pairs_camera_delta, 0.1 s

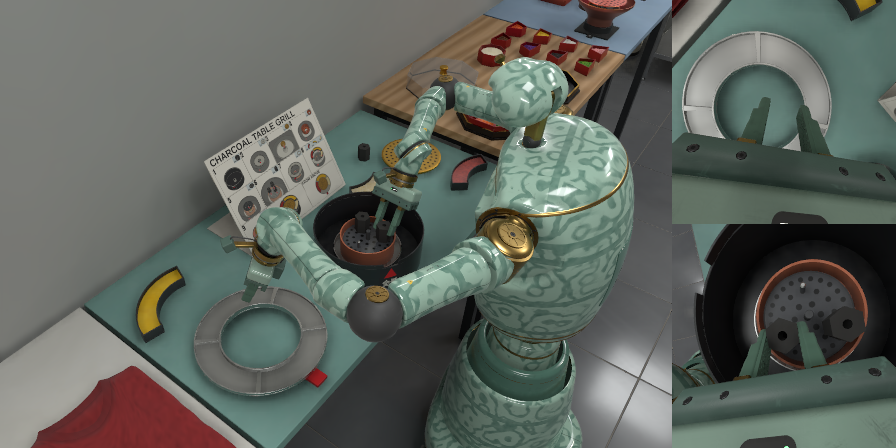R 123 9 1539, -31 90 30, -78 -42 47, 33. L -188 142 1321, -38 65 66, 11 -67 73, 34. Base. Camera 1130, 0 -74 -67

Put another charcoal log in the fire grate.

R: position x=+1 y=+6 z=+5 grip=-10 | L: position x=+0 y=+0 z=+0 | base forward=+0 left=+0 turn_left=+0.0
